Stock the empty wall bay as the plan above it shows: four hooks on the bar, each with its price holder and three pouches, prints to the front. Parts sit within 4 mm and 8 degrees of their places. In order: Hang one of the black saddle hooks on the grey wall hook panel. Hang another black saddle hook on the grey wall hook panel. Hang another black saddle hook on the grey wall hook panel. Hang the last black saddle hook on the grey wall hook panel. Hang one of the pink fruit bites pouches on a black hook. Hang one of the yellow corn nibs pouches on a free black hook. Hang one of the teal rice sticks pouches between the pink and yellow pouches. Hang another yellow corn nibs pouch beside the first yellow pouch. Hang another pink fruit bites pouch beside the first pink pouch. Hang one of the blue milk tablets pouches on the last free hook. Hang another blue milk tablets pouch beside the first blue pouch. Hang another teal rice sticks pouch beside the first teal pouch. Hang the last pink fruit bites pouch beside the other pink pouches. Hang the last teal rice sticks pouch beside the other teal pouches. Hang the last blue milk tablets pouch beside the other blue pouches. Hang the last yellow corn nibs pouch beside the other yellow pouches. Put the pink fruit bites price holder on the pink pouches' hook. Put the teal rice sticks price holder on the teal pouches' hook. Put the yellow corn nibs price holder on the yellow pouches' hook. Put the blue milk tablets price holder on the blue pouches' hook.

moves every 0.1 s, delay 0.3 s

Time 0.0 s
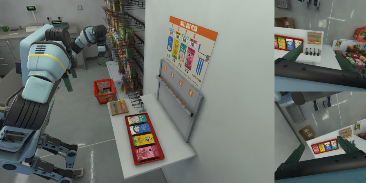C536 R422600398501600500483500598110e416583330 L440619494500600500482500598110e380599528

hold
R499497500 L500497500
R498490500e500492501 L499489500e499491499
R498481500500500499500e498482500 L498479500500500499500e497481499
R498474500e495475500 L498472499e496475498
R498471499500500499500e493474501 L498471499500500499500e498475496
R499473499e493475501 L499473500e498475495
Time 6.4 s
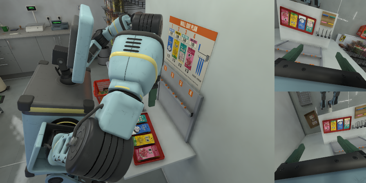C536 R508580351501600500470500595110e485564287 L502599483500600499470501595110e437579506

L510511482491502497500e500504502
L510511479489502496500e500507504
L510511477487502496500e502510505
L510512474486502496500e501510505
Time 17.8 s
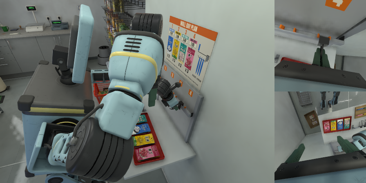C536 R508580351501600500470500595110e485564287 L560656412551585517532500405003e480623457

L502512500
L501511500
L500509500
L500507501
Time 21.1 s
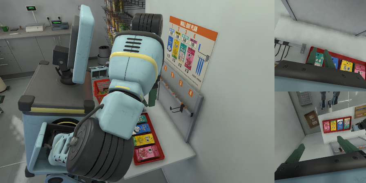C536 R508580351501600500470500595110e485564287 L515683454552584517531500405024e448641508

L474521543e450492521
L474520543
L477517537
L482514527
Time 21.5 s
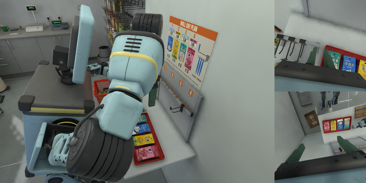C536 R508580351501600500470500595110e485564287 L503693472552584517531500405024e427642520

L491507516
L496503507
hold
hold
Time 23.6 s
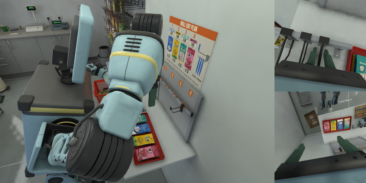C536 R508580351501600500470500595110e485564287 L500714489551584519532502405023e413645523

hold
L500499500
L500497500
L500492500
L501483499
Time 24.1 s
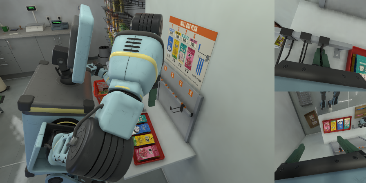C536 R508580351501600500470500595110e485564287 L500714489551584519531502405003e413645523

L502476496
L509470488
L516468479500500499500
L524467471e533496492
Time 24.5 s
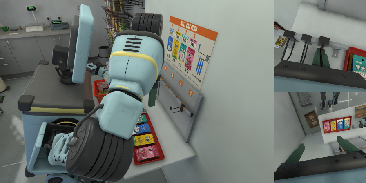C536 R508580351501600500470500595110e485564287 L500711489551584519531502405003e413643523

L527470467
L526470466
L525469466499500501500
L525469465
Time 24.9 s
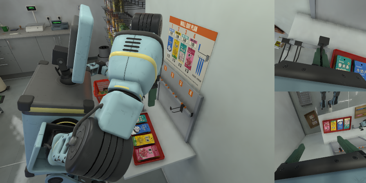C536 R508580351501600500470500595110e485564287 L507696479551584519531502405003e421641522

L525469465
L525469465
L525469466
L525470466
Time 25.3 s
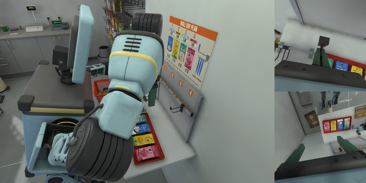C536 R508580351501600500470500595110e485564287 L519683464551584518531501405003e439639514

L525470466499500500500
L526471468
L527473472
L529477479
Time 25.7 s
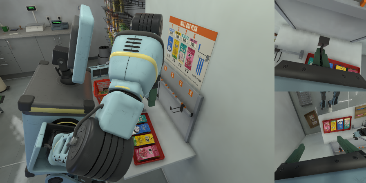C536 R508580351501600500470500595110e485564287 L530670450550585518532501405003e455635503

L530481485
L524486490
L516490494500501499500
L508496497
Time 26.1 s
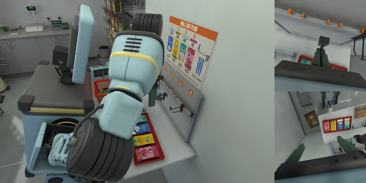C536 R508580351501600500470500595110e485564287 L540660440550585517532501405003e467628490

L503499499
hold
hold
L504500502
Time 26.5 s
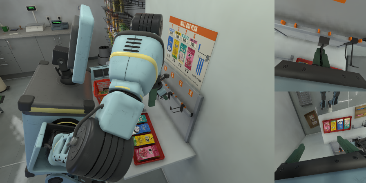C536 R508580351501600500470500595110e485564287 L548656437551585517531500405003e471625484

L510500504
L515501505
L517502505
L514505504
L508508503
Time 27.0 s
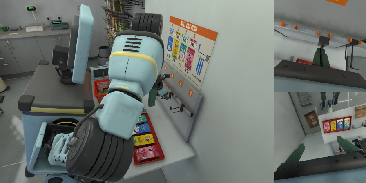C536 R508580351501600500470500595110e485564287 L549656437551585517531500405003e471625483

L503511501
L501512500
L501511500
L500509500
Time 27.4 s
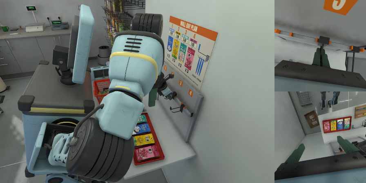C536 R508580351501600500470500595110e485564287 L556659439550585517531500405003e472626481

L500506501
L500504501
hold
hold
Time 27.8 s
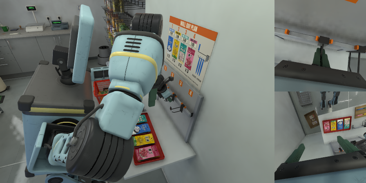C536 R508580351501600500470500595110e485564287 L556663439551585517531500405003e472628481

L500502500500499501521
hold
hold
hold
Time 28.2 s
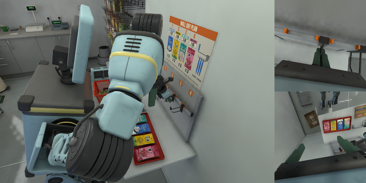C536 R508580351501600500470500595110e485564287 L556664439551584517531500405004e472629481

L499499500
L493499498
L484498495e496497508
L472496491
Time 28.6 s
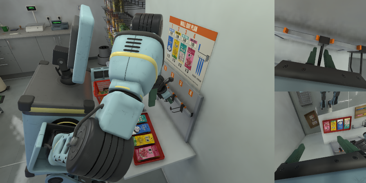C536 R508580351501600500470500595110e485564287 L556664439550585517532500405024e472629481

L463495489
L460499493
L462502501
L466510516
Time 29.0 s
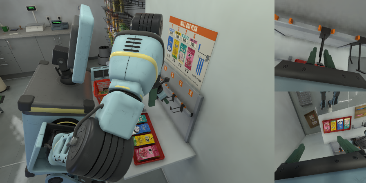C536 R508580351501600500470500595110e485564287 L547663436551584517531500405024e470628484

L470519529
L472524538
L472524540500500500500
L472523540
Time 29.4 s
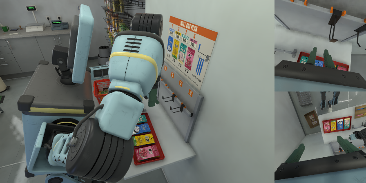C536 R508580351501600500470500595110e485564287 L532665439551584517531500405024e465630492

L473523540
L473524540500500500500
L473524540
L473524540
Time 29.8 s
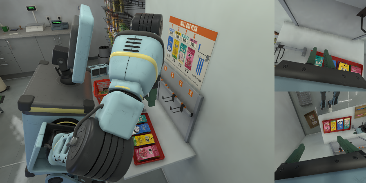C536 R508580351501600500470500595110e485564287 L519675456551584517532500405024e449636508

L473523540
L473524540
L473523540500500499500
L473523540
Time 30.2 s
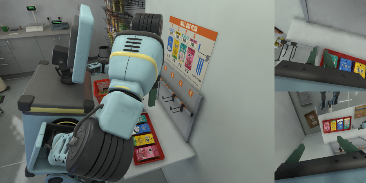C536 R508580351501600500470500595110e485564287 L507685474551584517531500405024e430638519

L474522538
L480518530
L486512521
L493506510
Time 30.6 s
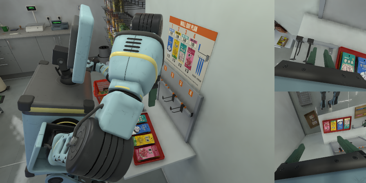C536 R508580351501600500470500595110e485564287 L496695491552584517531500405024e408636526

hold
L500500500
hold
L501501500
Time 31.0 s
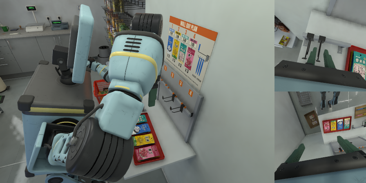C536 R508580351501600500470500595110e485564287 L490699498552584517531500405024e398634527

L503506501501500500500
L505513502
L509521503
L511527504501500501500e515510497
L510525503
L508518503
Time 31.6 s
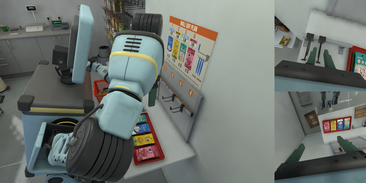C536 R508580351501600500470500595110e485564287 L491702498552584518531501405024e399635527

L505512502
L503507501
L501504500
hold
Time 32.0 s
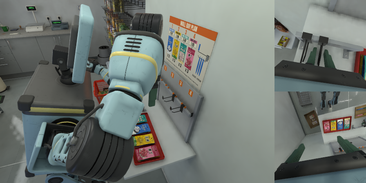C536 R508580351501600500470500595110e485564287 L496712500551584518531502405024e405639525

L500500500
L500500500500500500476
hold
hold
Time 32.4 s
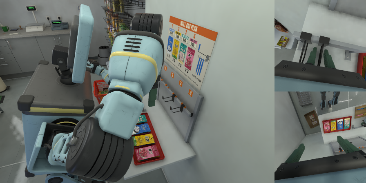C536 R508580351501600500470500595110e485564287 L496714500551584518531502405024e406640525

hold
L500499500
L500496500
L500492500
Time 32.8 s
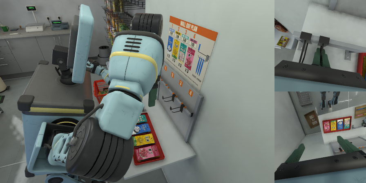C536 R508580351501600500470500595110e485564287 L496714500551584518531502405004e406640525

L500484499
L502476496
L509468489
L517465482
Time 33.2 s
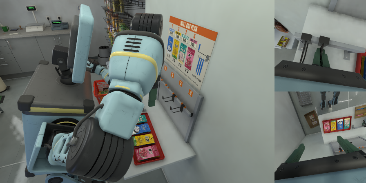C536 R508580351501600500470500595110e485564287 L496712500551584519531502405003e405640525

L525463476
L526465472
L526464470
L526464470499500500500
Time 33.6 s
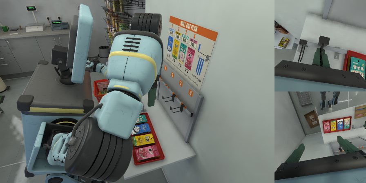C536 R508580351501600500470500595110e485564287 L501698495551584518531502405003e408637525

L526464471e540491488
L526465471e540488486
L526465470499500501500
L526465471
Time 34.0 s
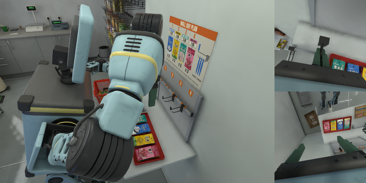C536 R508580351501600500470500595110e485564287 L512683482551584518531501405003e423636522

L526467473
L527469476
L530473482
L530478488
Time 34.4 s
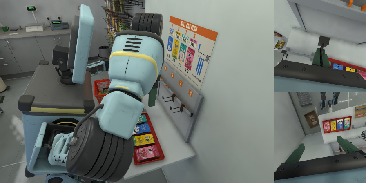C536 R508580351501600500470500595110e485564287 L524668470550585517531500405003e440631515

L524485493
L516490496
L508495498
hold
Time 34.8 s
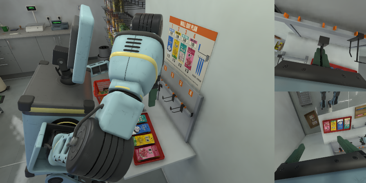C536 R508580351501600500470500595110e485564287 L536658463550585517531500405003e453626506

hold
hold
L505500502
L510500503
L515501505
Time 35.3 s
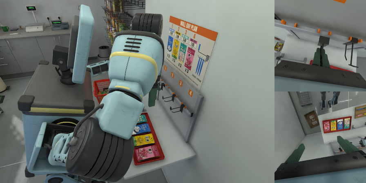C536 R508580351501600500470500595110e485564287 L539656462550585517531500405003e456625504

L518503506
L514506504
L508509502
L503510502
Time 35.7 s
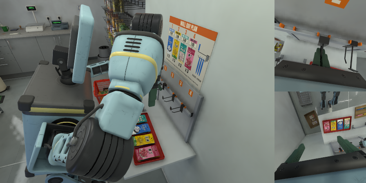C536 R508580351501600500470500595110e485564287 L542656463550585517531500405003e458625502

L501511501
L500511500
L500509500
L500506500
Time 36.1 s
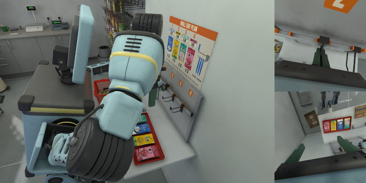C536 R508580351501600500470500595110e485564287 L548659465550585517531500405003e459626500

L500503500
L500502500
hold
hold
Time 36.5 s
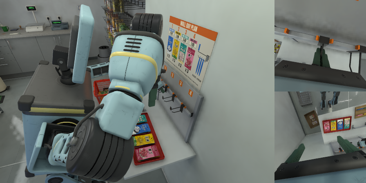C536 R508580351501600500470500595110e485564287 L548663465550585517531500405003e459628501

L500502500500500500521
hold
hold
hold
L496499499
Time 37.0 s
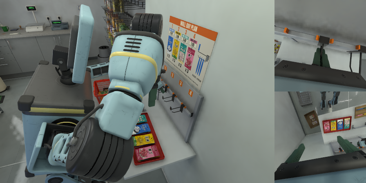C536 R508580351501600500470500595110e485564287 L548664465551584517531500405006e459628501

L489498497
L478497494
L468495489
L462497490
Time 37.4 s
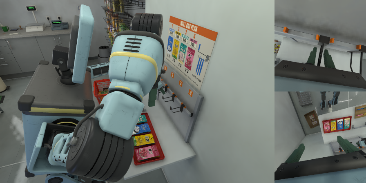C536 R508580351501600500470500595110e485564287 L547664465551584517531500405024e458628501

L461500495
L463508506e477501519
L467517520
L470524530
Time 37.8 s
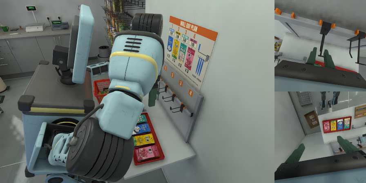C536 R508580351501600500470500595110e485564287 L535662461551584517531500405024e454629506

L471527534
L472527536
L472527536
L472527536
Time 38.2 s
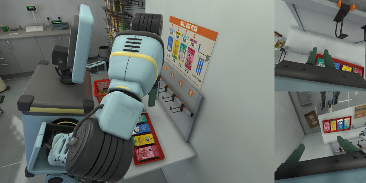C536 R508580351501600500470500595110e485564287 L520668468551584517531500405024e441631515

L472527537500500499500
L472528537
L472527536
L472527536
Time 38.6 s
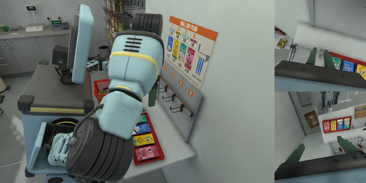C536 R508580351501600500470500595110e485564287 L508680483551584517531500405024e421634523

L472527535
L476523531500500499500
L483517523
L490510513
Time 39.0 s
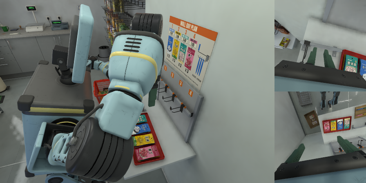C536 R508580351501600500470500595110e485564287 L495692499552584517531500405024e401632527

L496504505
hold
hold
hold
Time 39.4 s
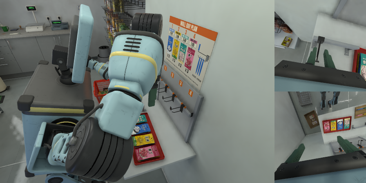C536 R508580351501600500470500595110e485564287 L487699509553583517531500405024e391630527

L503506501
L505513502501500501500
L508522503
L511527503501500501500
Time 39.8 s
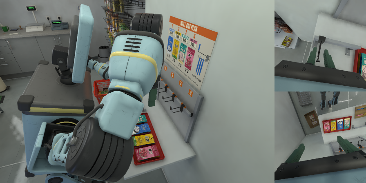C536 R508580351501600500470500595110e485564287 L487700509552583517531500405024e390630527

L510525503
L508519503501500500500
L505512502
L503508501
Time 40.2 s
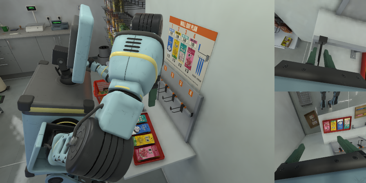C536 R508580351501600500470500595110e485564287 L491710510551584518531501405024e395634527

hold
hold
L500500500500500500476
hold
